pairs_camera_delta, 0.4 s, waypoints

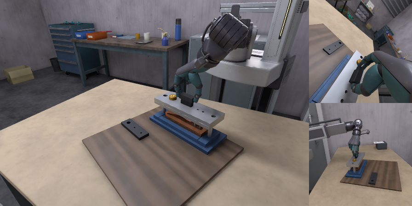R 109 -26 594, 9 86 51, -66 -33 67, 51, tips 15 13 123, 25 79 123, 7 80 123, -8 29 64, -17 31 56. Base. Camera 407, -3 -88 -48

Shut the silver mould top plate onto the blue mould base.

position x=+0 y=-8 z=-5 rotation rx=+0.0 ry=+0.0 rz=-0.2 grip=-15 thumb thumb_x=+3 thumb_y=+31 thumb_z=-9 index index_x=-2 index_y=-18 index_z=-3 middle middle_x=-1 middle_y=-16 middle_z=-4 ring ring_x=-1 ring_y=+0 ring_z=-1 little little_x=+0 little_y=+0 little_z=+1 | base forward=+0 left=+0 turn_left=+0.0
